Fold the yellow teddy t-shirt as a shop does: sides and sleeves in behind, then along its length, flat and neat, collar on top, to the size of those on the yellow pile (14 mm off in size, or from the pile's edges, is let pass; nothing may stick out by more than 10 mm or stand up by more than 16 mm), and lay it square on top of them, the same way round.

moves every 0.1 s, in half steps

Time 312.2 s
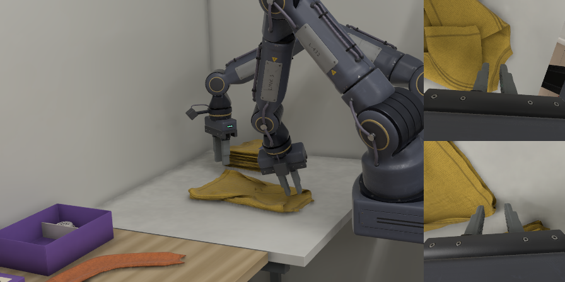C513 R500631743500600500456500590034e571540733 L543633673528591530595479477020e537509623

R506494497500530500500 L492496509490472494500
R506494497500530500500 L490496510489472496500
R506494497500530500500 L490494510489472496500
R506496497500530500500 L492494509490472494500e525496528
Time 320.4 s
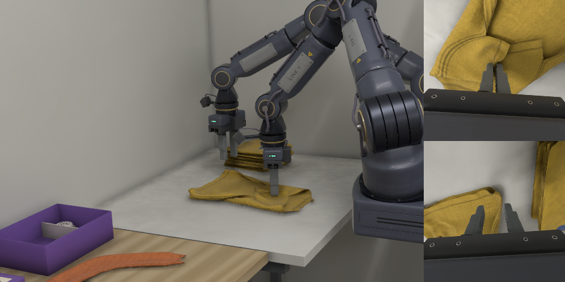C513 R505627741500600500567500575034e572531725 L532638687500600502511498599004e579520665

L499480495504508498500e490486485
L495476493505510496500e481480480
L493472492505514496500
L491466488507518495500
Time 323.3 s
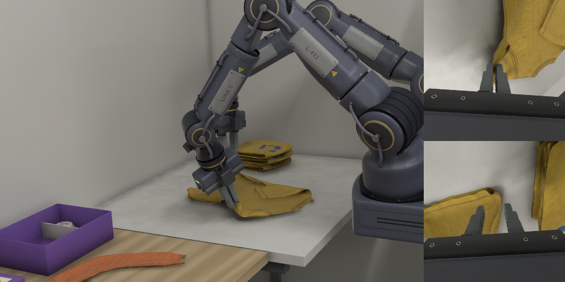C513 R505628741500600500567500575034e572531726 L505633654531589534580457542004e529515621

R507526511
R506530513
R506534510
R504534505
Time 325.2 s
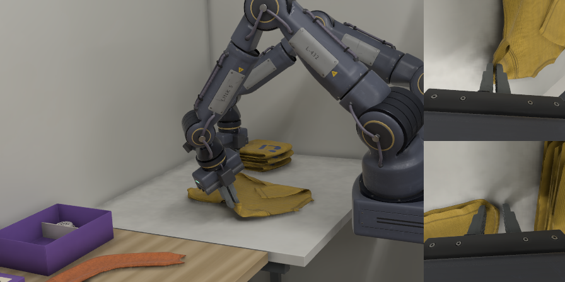C513 R506641744500600500567500575028e569538728 L505633654531589534580457542004e529515621

hold
hold
R503504499500500500497
hold
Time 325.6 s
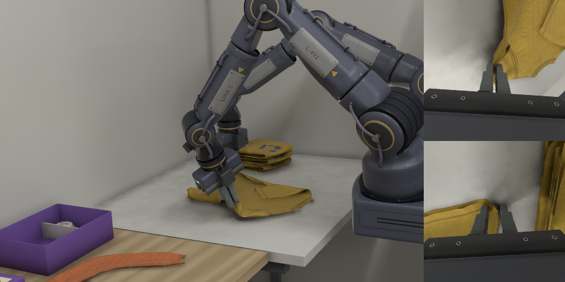C513 R506641743499600500567500575020e569538728 L505633654531589534580457542004e529516621

hold
R503504499501502498497
hold
R501506498501500498497
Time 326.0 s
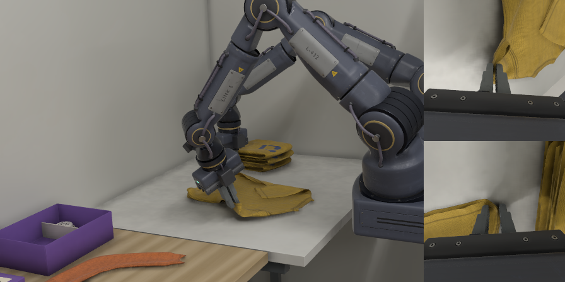C513 R506641743500600500567500574017e569538728 L505633654531589534580457542004e529516621

R502504497
R502504497500500500496
R500504496
R500504496498500499497
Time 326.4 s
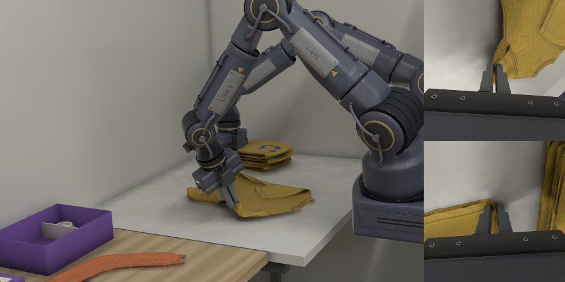C513 R505641743499600501567500574010e569538728 L505633654531589534580457542004e529516621

R499504495
R500504496500500500497
R499506495
R499504497
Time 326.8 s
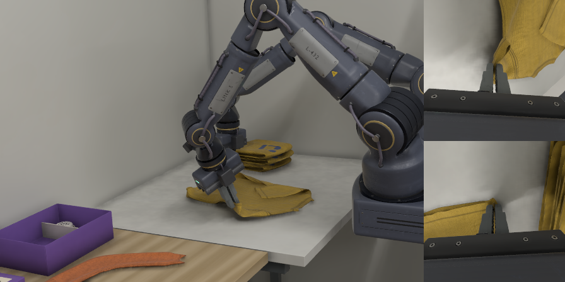C513 R504641742499600500567500574003e568539727 L505633654531589534580457542004e529516621

R500504496
R500504496
hold
hold
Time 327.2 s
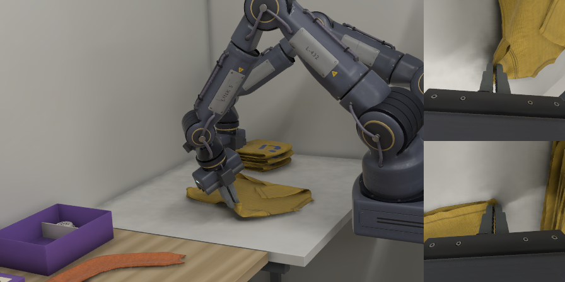C513 R504641742500600500567500574003e568539727 L505633654531589534580457542004e529516621

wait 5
R501498498499498497500
R501494498
R501488498502500497500
R501482498505500496500
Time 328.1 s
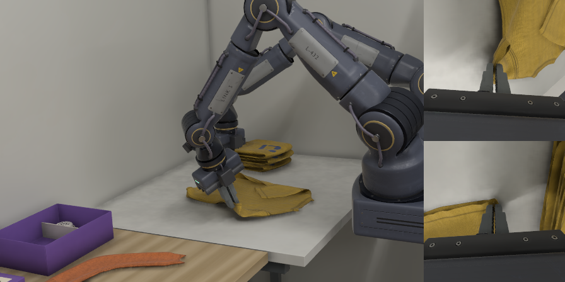C513 R504640741501600501567499575003e568539726 L505633654531589534580457542004e529516621

R501478498507500495500
R500476496507500495500
R498474492511500493500
R494472487514500492500
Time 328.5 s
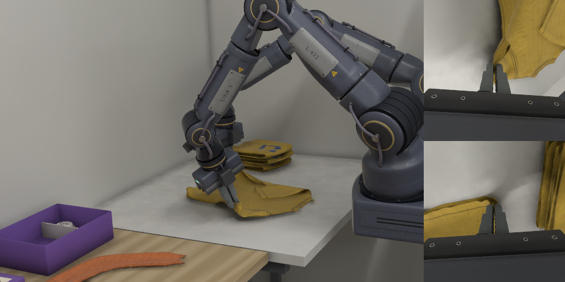C513 R504636741506600506566492574003e567537722 L505633654531589534580457542004e529515621

R489476480517500491500
R486482476519500490500
R484492472523500488500
R484500472523500488500
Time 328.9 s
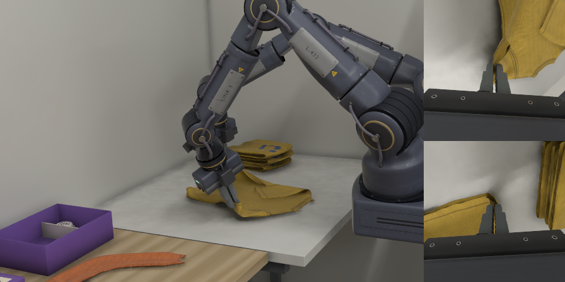C513 R500632736513597520565477572003e562539712 L505633654531589534580457542004e529515621

R487508474521500487500
R488510477520500489500
R489514482518498489500
R492514486517498491500
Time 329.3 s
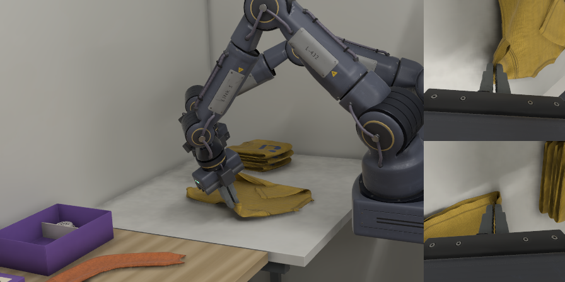C513 R497634731521592533562461568003e556547703 L505633654531589534580457542004e529515621

R494514490514500492500
R496514491513500494500
R498514492509500496500
R500510493506500497500
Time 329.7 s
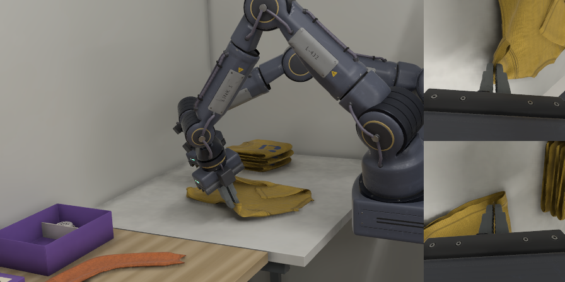C513 R496638729526587542560452564003e553555697 L505633654531589534580457542004e529515621

R501504498504500498500
hold
hold
hold
R503500499
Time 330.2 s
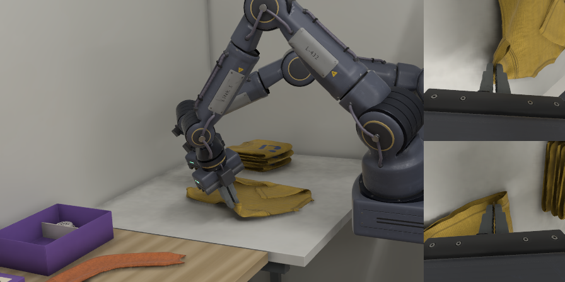C513 R496638729527586543559450563003e552557697 L505633654531589534580457542004e529515621

hold
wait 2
R500496500501500503500
R498492496500500504500
R493492492501498505500
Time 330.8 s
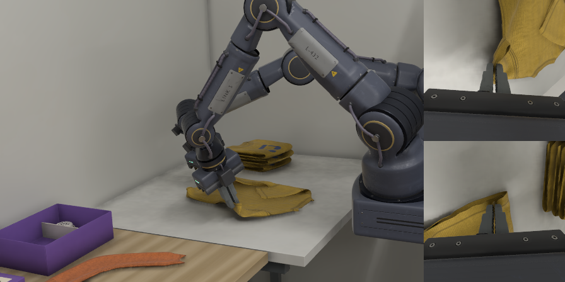C513 R495638728525587543560451563003e552557696 L505633654531589534580457542004e529515621

R493494489501498505500
R490500490501498505500
R492502491501498505500
R493506492502500504500
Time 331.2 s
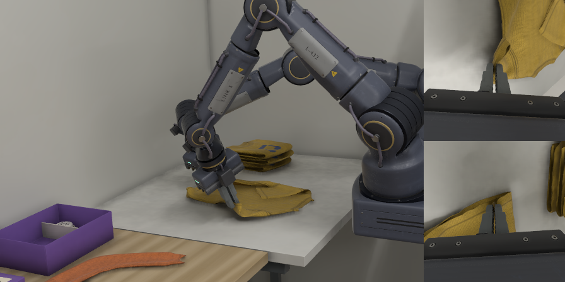C513 R493638726521587545561452563003e552556695 L505633654531589534580457542004e529515621

R497504494503500502510
R501502498502500501507
R505498503502500501516
R508494507
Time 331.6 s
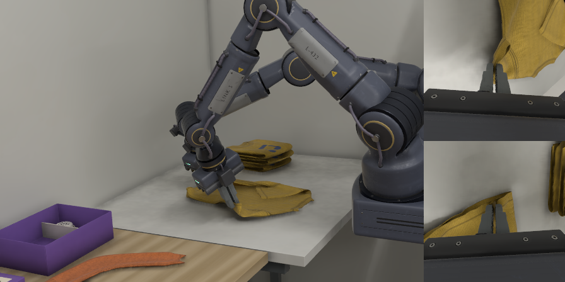C513 R492639726521586546561452562011e552557694 L505633654531589534580457542004e529515621

R508494507
R506494506
hold
hold
R503498499
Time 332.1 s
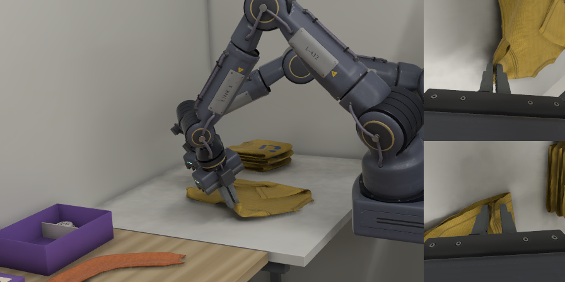C513 R493638727521586546562452562019e552555694 L505633654531589534580457542004e529515621

R498492492
R493486484499500502503
R490476478
R490470478496500502500
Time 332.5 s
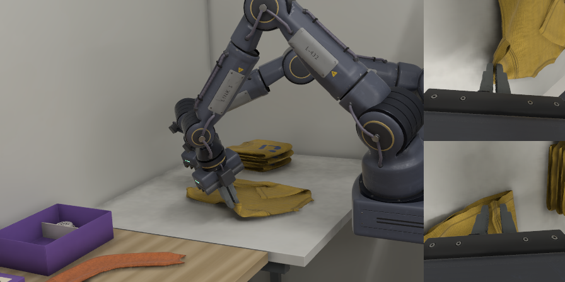C513 R491635724520587546562452563019e552555693 L505633654531589534580457542004e529515621

R495478485
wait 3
R503498499
hold
hold
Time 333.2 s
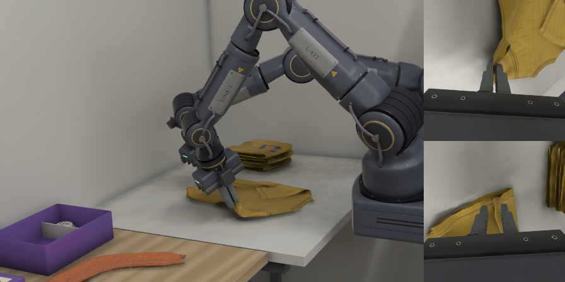C513 R490633722520587545562454563022e552555692 L505633654531589534580457542004e529515621

hold
hold
hold
R503498502
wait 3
R502494497499500502500
R504488493498500503503
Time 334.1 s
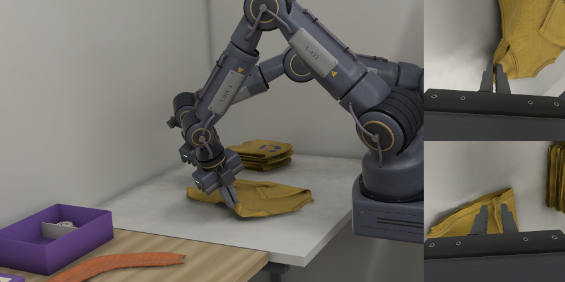C513 R490632722519588544562454563022e553554692 L505633654531589534580457542004e529515621

R505484491495502504500 L502498501
R507484492494504506505
R509484492493506508500
R514484487492506507500
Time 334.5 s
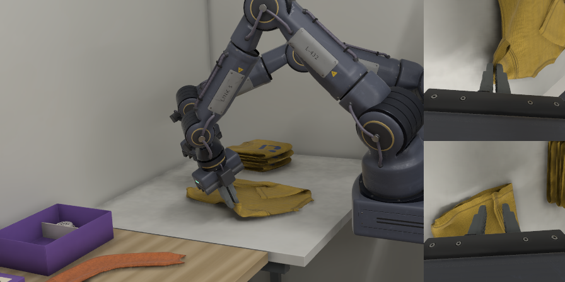C513 R491629720517590540566460563027e554548693 L505633654531589534580457542004e529516621

R518484485491508508500
R521486484491510508504
R524488479488512509500
R527492477485514510500
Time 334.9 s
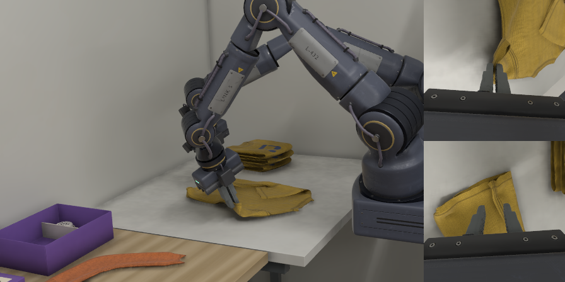C513 R495627716513594532573469561031e558539695 L505633654531589534580457542004e529516621

R537496473482516511500
R548500470481520512503
R558500464479524513500
R564500461477524512500
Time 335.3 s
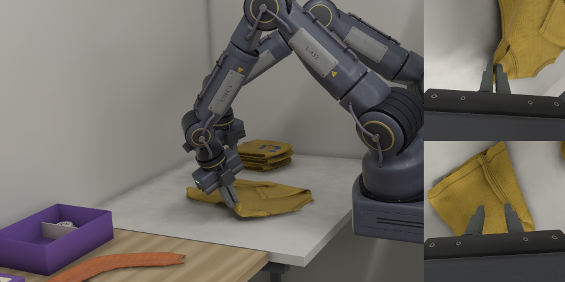C513 R505627709508598517584484552034e565528698 L505633654531589534580457542004e529516621

R564502461480524511500
R560504463483524509500
R550506466489522507500
R542506471492520507500
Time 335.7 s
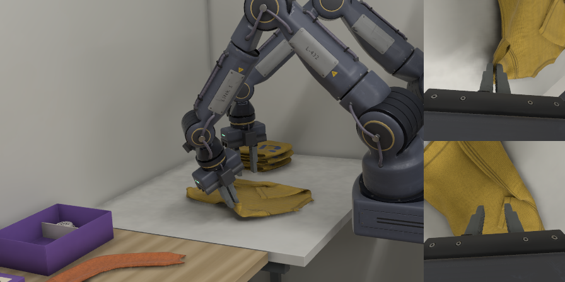C513 R516628701503600505592495539034e573518701 L505633654531589534580457542004e529516621

R538508474493518505500
R534512478495516504500
R528514479496514502500
R524514482496512502500
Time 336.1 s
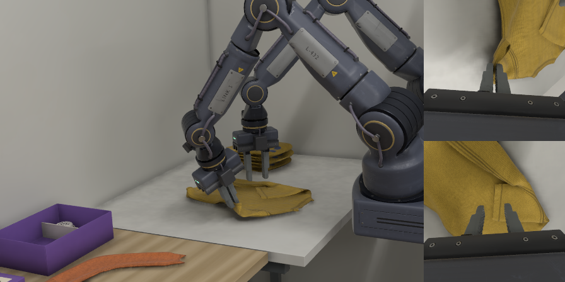C513 R522631696501600501596499528034e575515699 L505633654531589534580457542004e529516621

R521512484498510503500
R520512486499510502500
R516510488500508500500
R514508492500506500500
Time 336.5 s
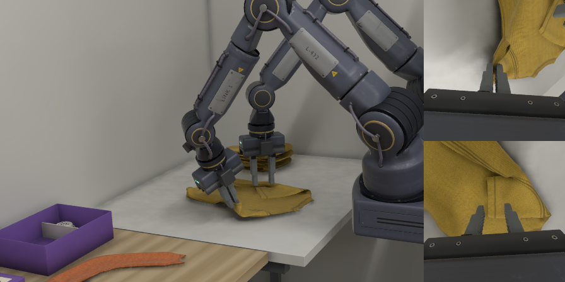C513 R526634694500600501598500522034e576514697 L505633654531589534580457542004e529516621

R507504495
hold
hold
hold
R500516500498500499500
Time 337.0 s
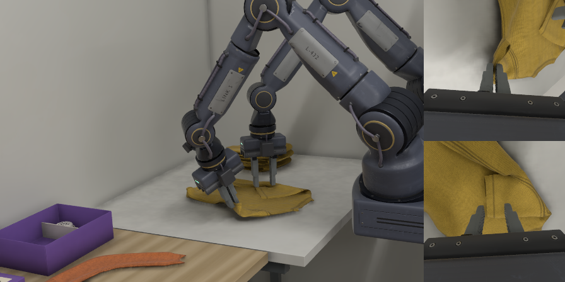C513 R526634693500600501598500521034e576514697 L505633654531589534580457542004e529516621

R498532499
R500530500
R500516500
R502508501
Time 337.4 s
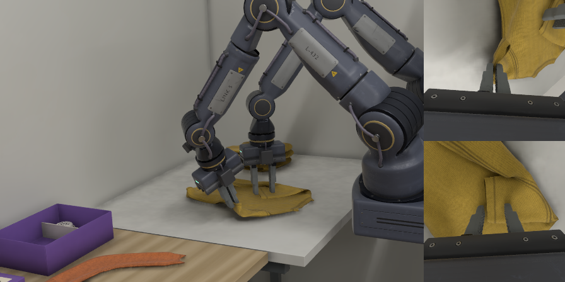C513 R526639693500600500598500521034e572518697 L505633654531589534580457542004e529516621

R502508501
hold
hold
hold
R503500499500500500495
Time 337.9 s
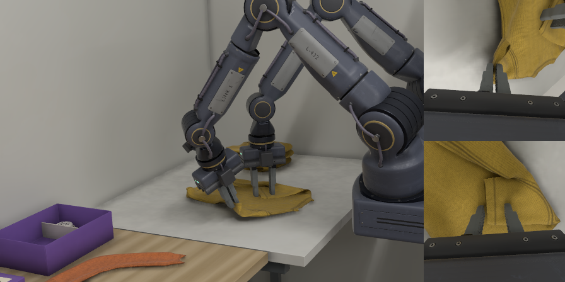C513 R526641693500600500598500521034e572518697 L505633654531589534580457542004e529516621

hold
hold
hold
hold
hold
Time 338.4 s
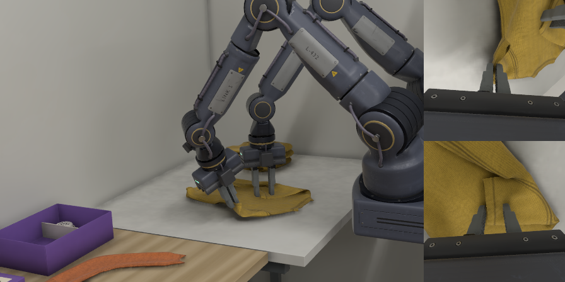C513 R526641693501600500598500521029e572518697 L505633654531589534580457542004e529516621

R502498501499500502496
R504498500
R506500501500500500496
R506500501
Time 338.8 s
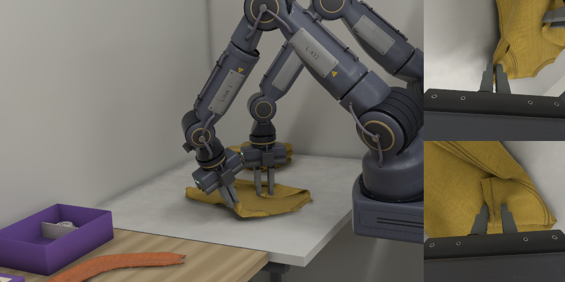C513 R526641693500600500598500521021e572518697 L505633654531589534580457542004e529516621

R506498501500500500495
R508498502
R508500502500500500496
R506500501
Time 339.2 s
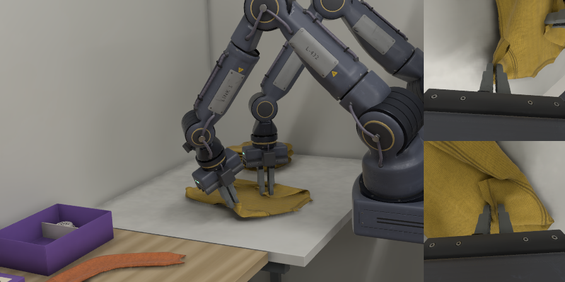C513 R528641694500600500598500521012e572518697 L505633654531589534580457542004e529516621

R506498501500500500497
R507498500
R506500501499500502497
R506500501
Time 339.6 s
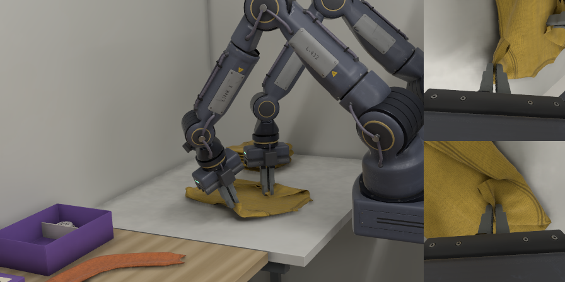C513 R528641694500600499598500521004e573517698 L505633654531589534580457542004e529516621

R508500502
R509500501
hold
R504500500500500500490
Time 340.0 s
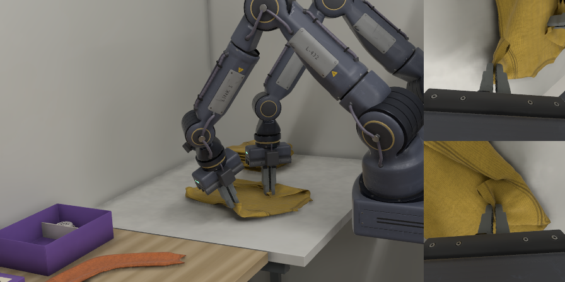C513 R529641694500600499598500521004e573517698 L505633654531589534580457542004e529516621

hold
hold
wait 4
R502494501503500499500
R503488499
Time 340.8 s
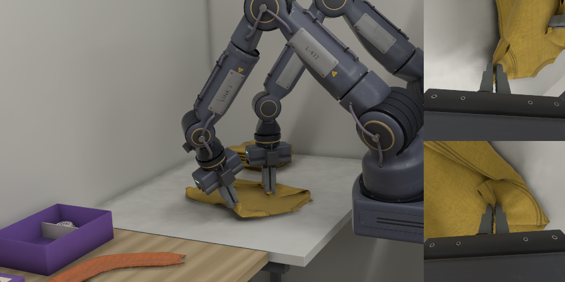C513 R529640694500600500598500521004e574517698 L505633655531589534580457542004e529516621

R502484497502498501500
R502480497500496500500
R501478494500496500500
R497478489500494500500e509492505
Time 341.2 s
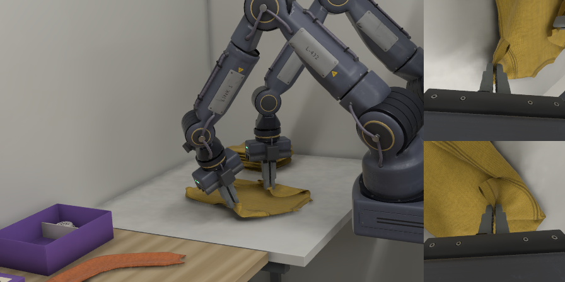C513 R530636693500600500597500523004e576514697 L505633655531589534580457542004e529516621

R496480479500492500500
R492482474500490500500
R492494470500490500500
R492508470500490500500
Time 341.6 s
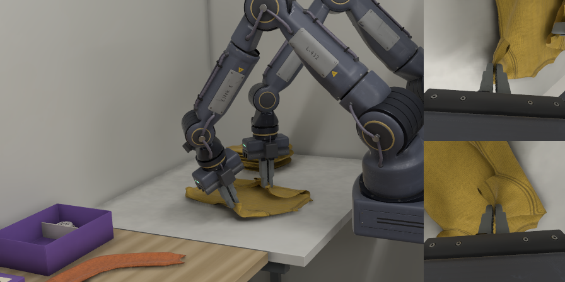C513 R528634687501600501595499530004e576514695 L505633654531589534580457542004e529516621

R493514475500492500500
R495516481499492502500
R498514487
R500512493500498500500
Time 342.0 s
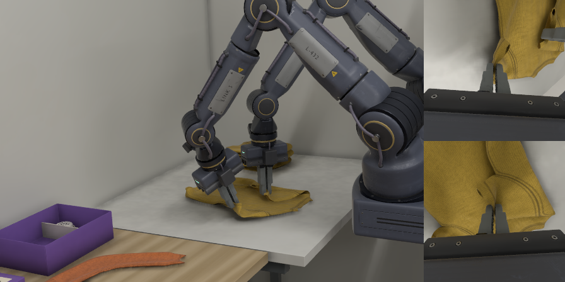C513 R526637684500600500594500534004e573516693 L505633654531589534580457542004e529516621

R500510496500498500500
R499508497
hold
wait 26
R498500499
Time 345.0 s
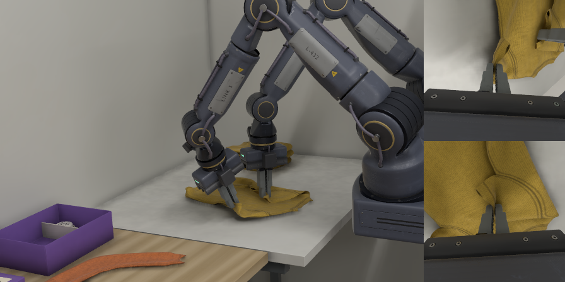C513 R526639683500600500594500535004e572517693 L505633654531589534580457542004e529516621

R497500498
R495502497
R495502497500500500510
R495502497500500500508
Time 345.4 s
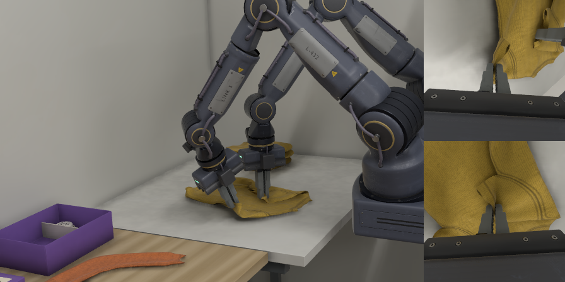C513 R525639683500600500594500535004e571518692 L505633654531589534580457542004e529516621

R493498496500500500518
R493498496
R491498495499500502516
R493500496
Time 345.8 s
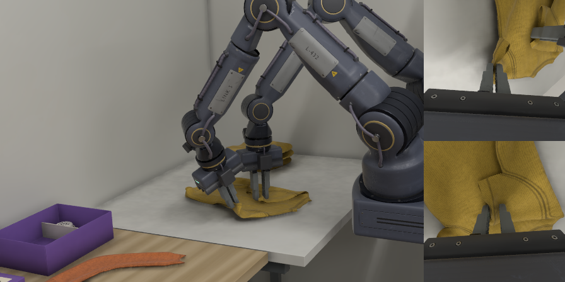C513 R523639682500600500594500534023e571519692 L505633654531589534580457542004e529516621

R492498498
hold
hold
R503494499
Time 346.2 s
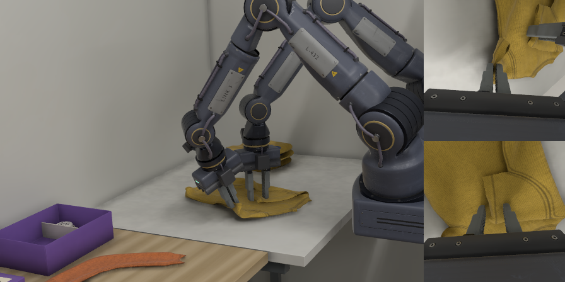C513 R521639682500600500594500534030e570520692 L505633654531589534580457542004e529516621

R502484501
R498470503
R496460507
R491466508500498500500
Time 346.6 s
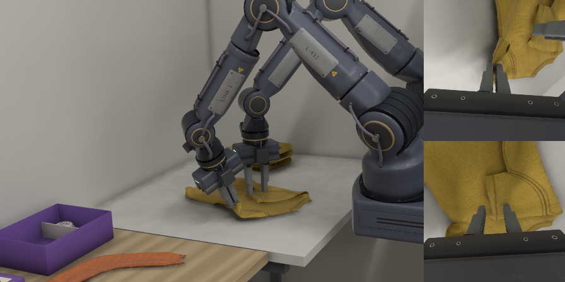C513 R521634682500600500594500534030e573517692 L505633654531589534580457542004e529516621

R487478511500494500500
R482484515500492500500
R477484517500490500500
R472482516500488500500
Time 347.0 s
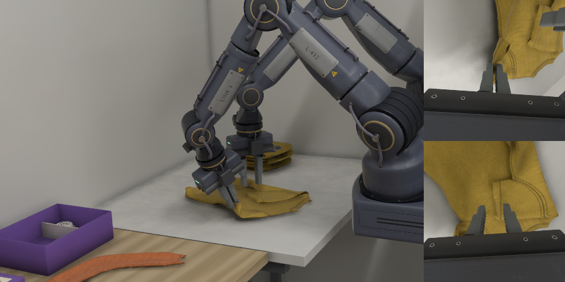C513 R517630685500600500592500539030e573517695 L505633654531589534580457542004e529516621

R467482518500488500500
R461484519500486500500
R457488522500484500500
R452492523502482501500
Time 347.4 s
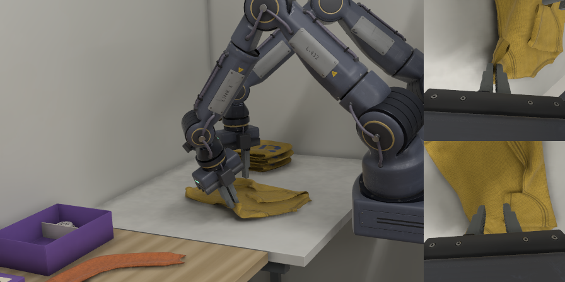C513 R508627689500600500587500549030e570521698 L505633654531589534580457542004e529516621

R449496521501480503500
R447500520502478504500
R442500520506480506500
R442502517508480507500
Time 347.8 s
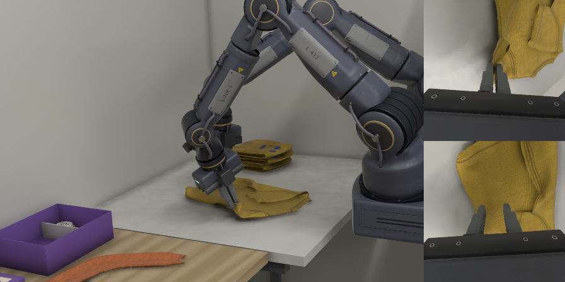C513 R497627694498600502579500561030e565528699 L505633655531589534580457542004e529516621

R443504515507480508500
R446506513508482509500
R450506510508484509500
R458506508508486507500
